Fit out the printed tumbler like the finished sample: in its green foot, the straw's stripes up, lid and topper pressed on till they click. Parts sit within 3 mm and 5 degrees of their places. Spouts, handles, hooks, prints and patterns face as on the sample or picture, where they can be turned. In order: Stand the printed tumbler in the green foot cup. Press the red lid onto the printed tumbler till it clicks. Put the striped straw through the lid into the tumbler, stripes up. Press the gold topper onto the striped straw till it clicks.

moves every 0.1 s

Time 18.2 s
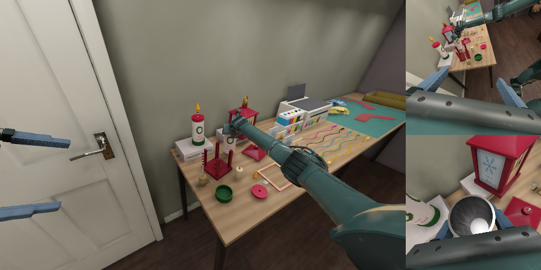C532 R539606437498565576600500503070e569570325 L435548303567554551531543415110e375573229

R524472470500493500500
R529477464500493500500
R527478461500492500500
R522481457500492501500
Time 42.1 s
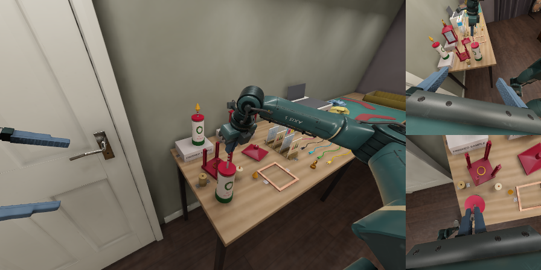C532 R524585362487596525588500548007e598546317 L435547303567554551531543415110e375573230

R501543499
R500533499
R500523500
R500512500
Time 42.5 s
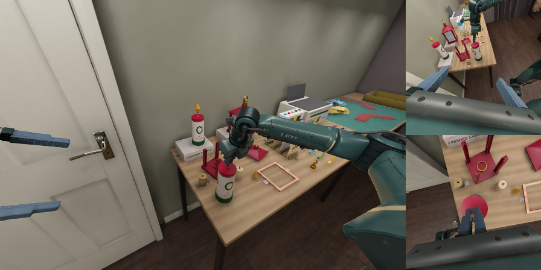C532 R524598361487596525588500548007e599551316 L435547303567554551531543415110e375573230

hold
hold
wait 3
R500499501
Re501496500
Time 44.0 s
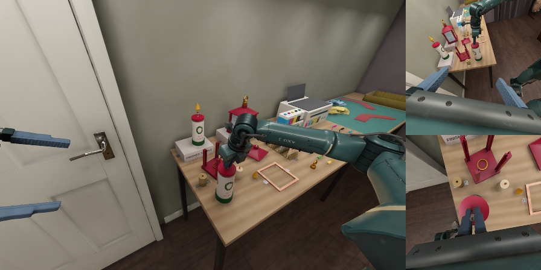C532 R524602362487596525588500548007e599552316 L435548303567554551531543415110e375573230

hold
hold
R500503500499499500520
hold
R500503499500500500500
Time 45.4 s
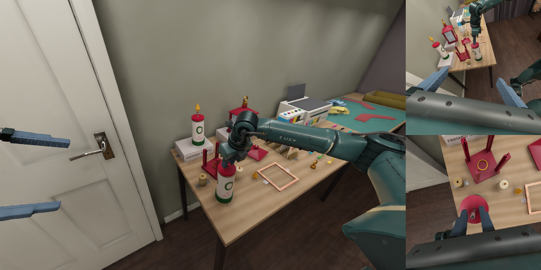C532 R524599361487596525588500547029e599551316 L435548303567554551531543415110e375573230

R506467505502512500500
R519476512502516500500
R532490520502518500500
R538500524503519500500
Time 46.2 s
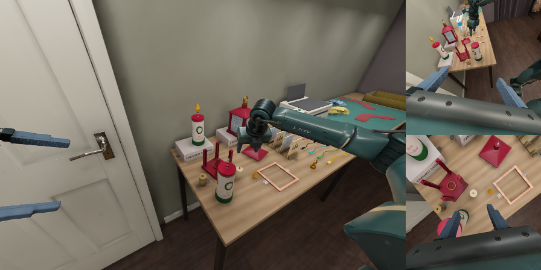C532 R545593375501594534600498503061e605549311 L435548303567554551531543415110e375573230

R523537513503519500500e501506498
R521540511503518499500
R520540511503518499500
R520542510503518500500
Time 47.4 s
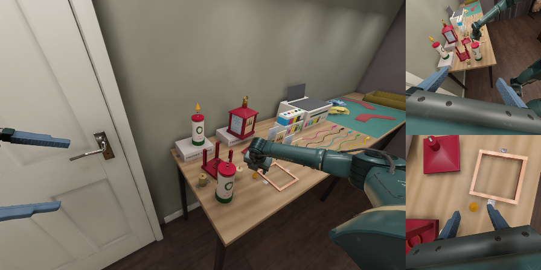C532 R567633387525591534580500440061e599561313 L435548303567554551531543415110e375573230

hold
hold
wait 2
R500508502500500500490
R501517505
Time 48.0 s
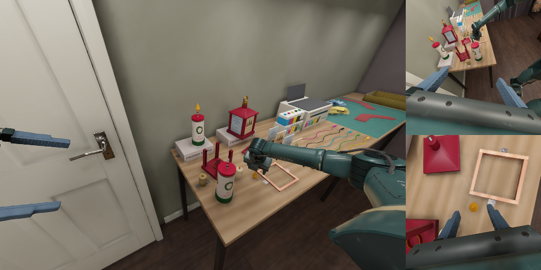C532 R567634387525591534581500441058e599562313 L435548303567554551531543415110e375573230

R502524506
R504525506
R504523505
R503518504500500500460
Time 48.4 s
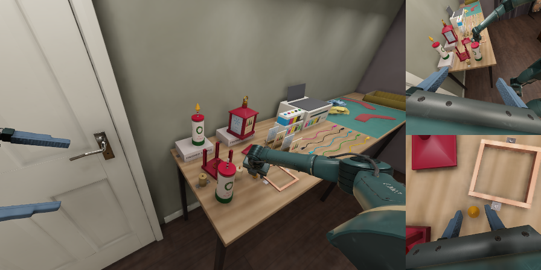C532 R568645390525591534580500441051e595566315 L435548303567554551531543415110e375573230

R501511502500500500460
R500504500500500500460
R500501500500500500467
R500500500
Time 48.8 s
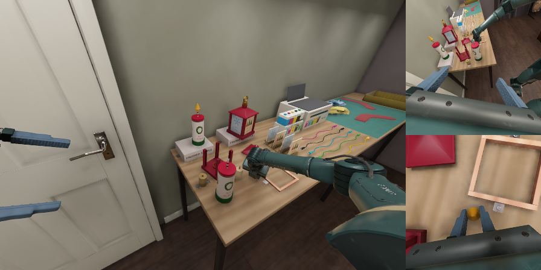C532 R569648390525591534580500441027e593568315 L435548303567554551531543415110e375573230

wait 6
R500501500
hold
hold
R500493500
R500483500500499500500
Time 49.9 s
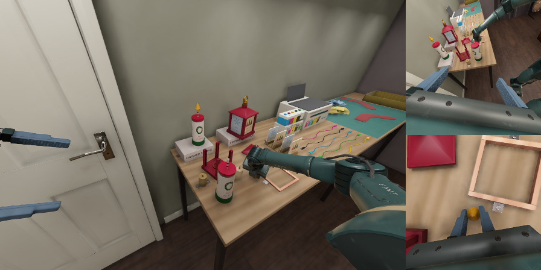C532 R569647390525591534580500441026e594567315 L435548303567554551531543415110e375573230

R500470500500495500500
R498461498500490500500
R494458491500486500500e522475491
R490460481500484500500e524476487
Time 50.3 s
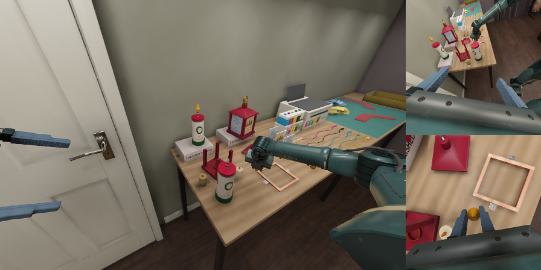C532 R567631388520591537588500452026e601559312 L435548303567554551531543415110e375573230

R487462475500483500500
R486463473499483500500
R485464472499482500500
R483465473499482500500
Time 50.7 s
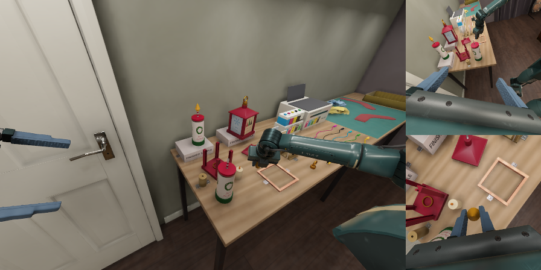C532 R561613375509591542598500480026e611552305 L435548303567554551531543415110e375573229

R480466475500483501500
R476468476500483501500
R472470478500482500500
R469472480499482500500
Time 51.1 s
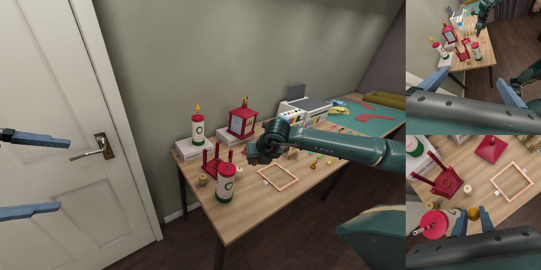C532 R550600365497590543600500506026e614547301 L435548303567554551531543415110e375573230

R465474483499482500500
R462477484499483500500
R461479487500484500500
R463482489500485500500
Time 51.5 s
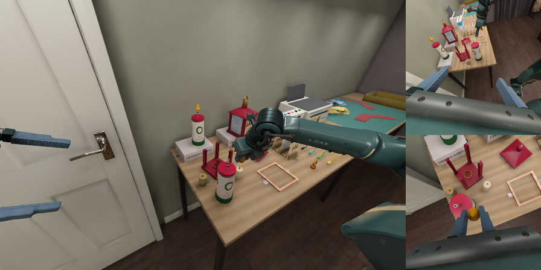C532 R536591359488591541596500529026e610547306 L435548303567554551531543415110e375573229

R472488492500489501500e488497513
R482493495500493501500
R491496498
R497499499500499500500
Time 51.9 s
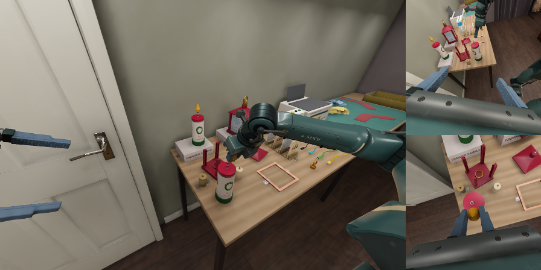C532 R527587356483591539592500540026e606547310 L435548303567554551531543415110e375573229

hold
R500500500
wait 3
R497502506
R495504512
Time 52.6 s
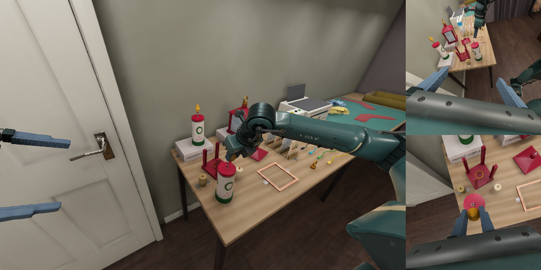C532 R526587358483590539592500540026e606547311 L435548303567554551531543415110e375573229

R494506514
R494506513
R496506508
R499507503
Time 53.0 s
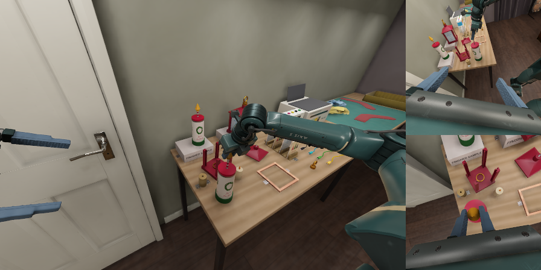C532 R524590362483591539592500540026e602548314 L435548303567554551531543415110e375573229

R500507500
R500507500
R500508500
R500507500
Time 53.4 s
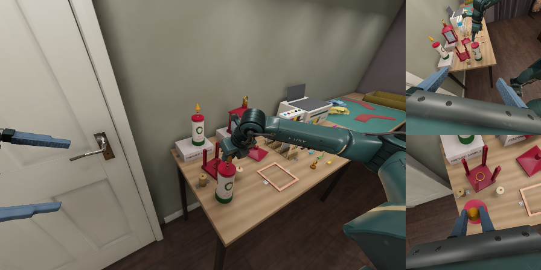C532 R524593362483591539592500540026e603550313 L435548303567554551531543415110e375573229

R500504500
hold
hold
R500508500
R500513500
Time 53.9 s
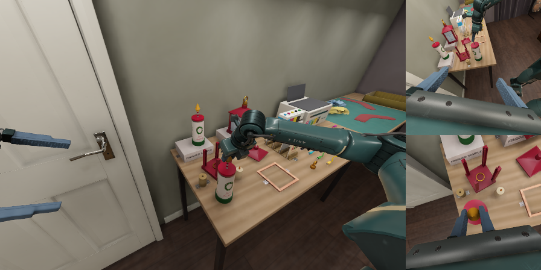C532 R524594363483590540592500540026e603550313 L435548303567554551531543415110e375573230

R501518499
R501522499
R502523499
hold
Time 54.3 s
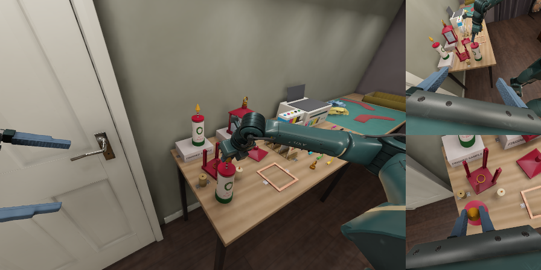C531 R523594364481589542592500540026e603551314 L435548303567553551531543415110e375573230

R502519499
R502514499
R502510499
R501506499
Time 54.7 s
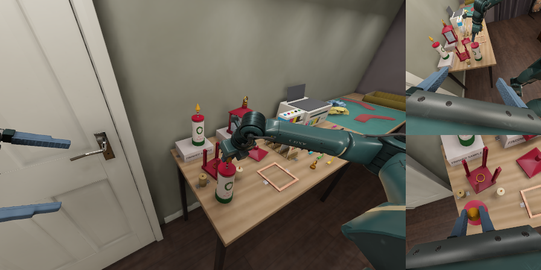C532 R524594363482589541592500540026e603550313 L435548303567554551531543415110e375573230

hold
R500506500
hold
hold
R500506499498500500522
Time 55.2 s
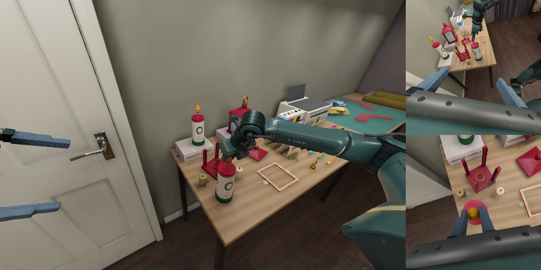C532 R524594363483590540592500540026e603550314 L435548303567554551531543415110e375573230

hold
R500505500
hold
hold
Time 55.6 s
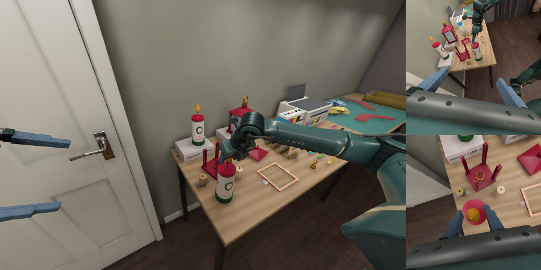C532 R524595363483591539592500540048e602550313 L435548303567554551531543415110e375573229

hold
R501497499
R502491496
R503482492
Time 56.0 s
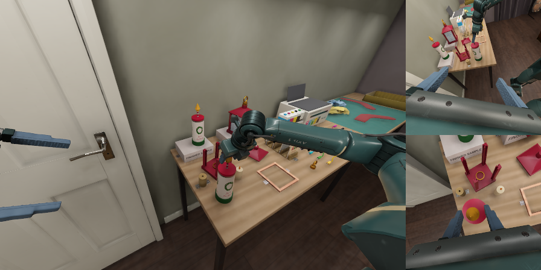C532 R524594362483591539592500540048e603550313 L435548303567554551531543415110e375573229

R505474487
R509470481
R512470474
R513474471
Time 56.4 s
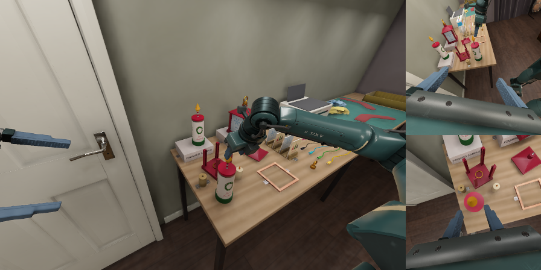C532 R528582354483591539592500540048e607546309 L435548303567554551531543415110e375573229

R513479471
R511485475
R508490482
R504495490
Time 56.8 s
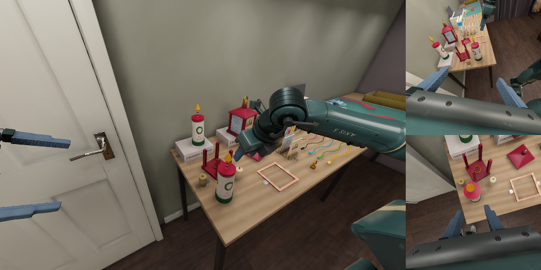C532 R532575344483591539592500540048e612542304 L435548303567554551531543415110e375573229

hold
R500500500
hold
hold
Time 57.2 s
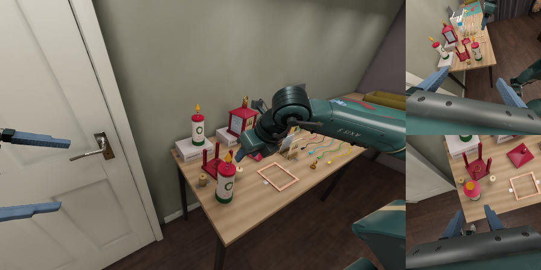C532 R533574342483591539592500540048e613542303 L435548303567554551531543415110e375573229

hold
hold
hold
hold
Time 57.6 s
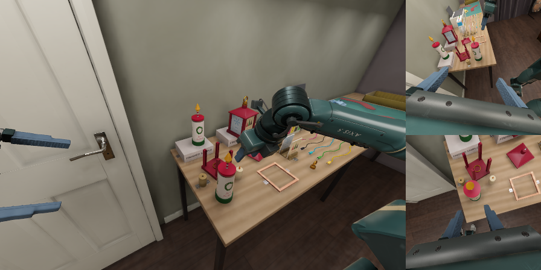C532 R533574342483591539592500540048e613542303 L435548303567554551531543415110e375573229

done
